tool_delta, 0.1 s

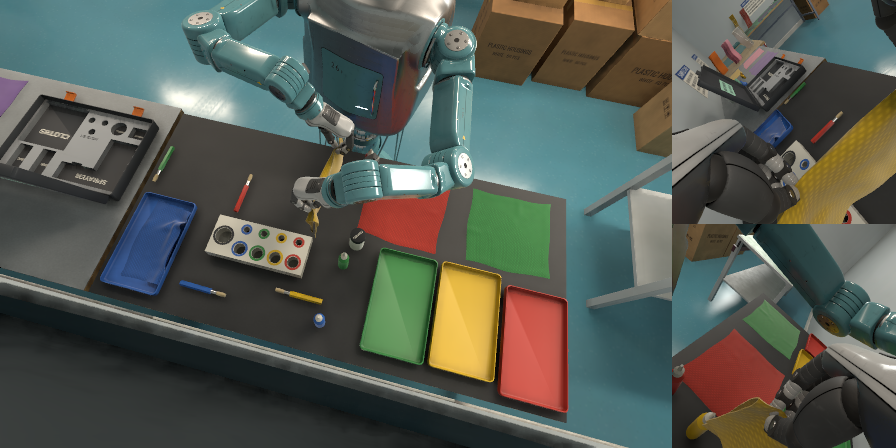R 14 726 514, 0 100 0, 95 0 -32, 0, tips 17 41 122, 21 56 124, 4 52 125. L -41 727 349, 0 100 0, 95 0 -32, 0, tips 16 -48 121, 21 -60 125, 4 -56 123. Base. Camera 1003, 1 92 38, 100 -2 0

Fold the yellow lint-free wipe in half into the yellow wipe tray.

R501499500500500500501t500511496i500493497m501495497 L501499499t500492496i499510496m500501500 B495565500
